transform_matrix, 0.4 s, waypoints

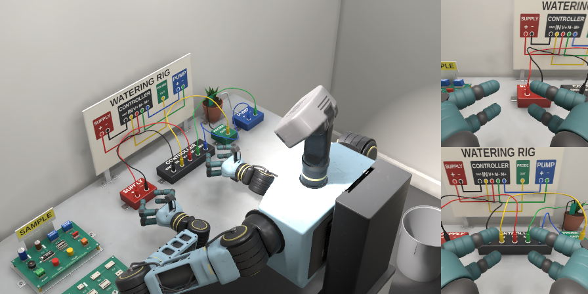R 545 -142 120, 100 0 -3, 0 -100 0, 36, tips 19 -26 110, 19 26 111, -19 26 110, -19 -26 111. L 545 143 119, 100 0 -2, 0 -100 -1, 36, tips 19 26 110, 19 -26 111, -19 -26 111, -19 26 111. Base. Camera -476 874 1340, 53 -56 -64, -73 -68 -2
right matrix: 0.027 0.001 1.000 0.545 -0.003 -1.000 0.001 -0.142 1.000 -0.003 -0.027 0.120; gripper: 0.036; thumb: 0.019 -0.026 0.110; index: 0.019 0.026 0.111; middle: -0.019 0.026 0.110; ring: -0.019 -0.026 0.111
left matrix: 0.021 -0.003 1.000 0.545 -0.006 -1.000 -0.003 0.143 1.000 -0.005 -0.021 0.119; gripper: 0.036; thumb: 0.019 0.026 0.110; index: 0.019 -0.026 0.111; middle: -0.019 -0.026 0.111; ring: -0.019 0.026 0.111
base: 0.000 0.000 0.000

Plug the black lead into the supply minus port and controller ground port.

done
